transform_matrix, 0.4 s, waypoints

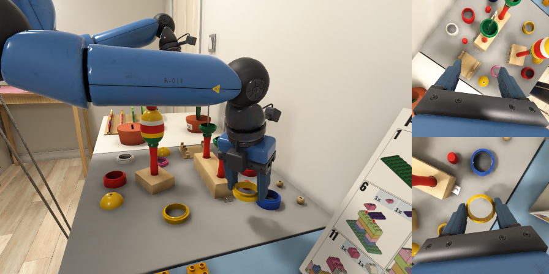R 565 -179 84, 21 15 -97, 60 -80 1, 57. L 515 186 221, 21 -42 -88, -89 -45 0, 75. Base. Camera 347 -536 339, 31 89 -34, 95 -31 4
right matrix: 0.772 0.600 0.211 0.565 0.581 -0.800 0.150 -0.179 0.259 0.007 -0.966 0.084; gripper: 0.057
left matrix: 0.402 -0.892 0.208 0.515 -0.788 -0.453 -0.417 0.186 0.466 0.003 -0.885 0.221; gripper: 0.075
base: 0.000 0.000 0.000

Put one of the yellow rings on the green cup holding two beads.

right matrix: 0.772 0.600 0.207 0.563 0.581 -0.800 0.151 -0.109 0.257 0.004 -0.967 0.228; gripper: 0.047
left matrix: 0.403 -0.891 0.208 0.515 -0.789 -0.454 -0.415 0.186 0.464 0.003 -0.886 0.221
